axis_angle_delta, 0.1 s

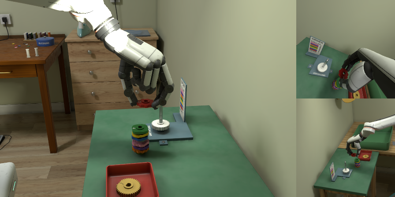R 567 32 152, 2 -1 -100, 89 -45 3, 40, tips 21 36 176, 34 97 178, 9 97 177, -14 58 81, -31 58 73. Base. Camera 393 -658 454, 24 89 -39, 97 -26 -1

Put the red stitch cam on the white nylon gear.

position: 2.9 2.9 0.6; rotation: 0.15 0.80 0.58 0.1; gripper: 2.5; thumb: 0.1 1.0 -0.2; index: -0.1 -0.7 -0.1; middle: 0.0 -0.5 -0.2; ring: -0.1 0.2 -0.1; little: 0.0 0.0 0.0
base: 0.0 0.0 0.0
